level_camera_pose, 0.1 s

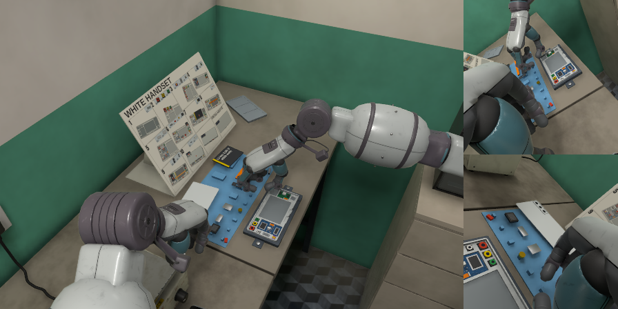R 78 745 706, -5 100 -2, -99 -5 -10, 8, tips 24 38 133, 26 79 136, 9 54 93. L -84 632 424, 0 100 0, -45 0 -89, 30, tips 21 -33 153, 30 -83 155, 6 -83 154. Base. Camera 786, 0 66 75, 100 0 0
R520686426495600498401495490008t500500500i500500500m500500500 L479658356500600500455500411030t500500500i500500500m500500500 B500500500

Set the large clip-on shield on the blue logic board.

R515686425495600498404495474008
